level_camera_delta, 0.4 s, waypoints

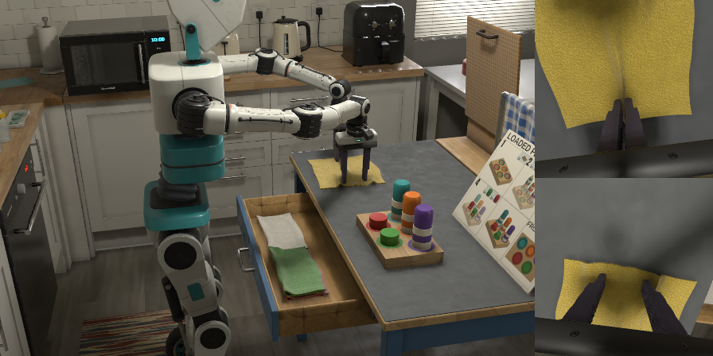R 266 894 1917, -1 100 7, -98 1 -18, 60. L 234 900 2108, 0 100 0, -98 0 -18, 5. Base. Camera 1776, -1 42 91, 100 3 0

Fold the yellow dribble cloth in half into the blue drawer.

R497500500500500500497 L500501500500500500501 B500500500
